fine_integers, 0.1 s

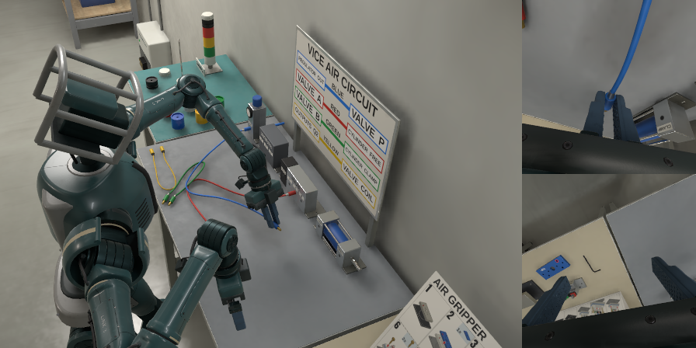R 306 -338 309, 14 0 -99, 0 100 0, 110. L 501 81 85, 23 -40 -89, 88 48 1, 13. Base. Camera 195 -1023 1269, 18 74 -65, 98 -22 1
30599,-33848,30932,-31,30011,-39,11000,50105,8070,8504,13853,23240,-3303,1265,0,0,0

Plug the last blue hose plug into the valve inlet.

30590,-33852,30931,-32,30011,-39,11000,49876,9505,10206,12471,23906,-2961,0,24,2,-4
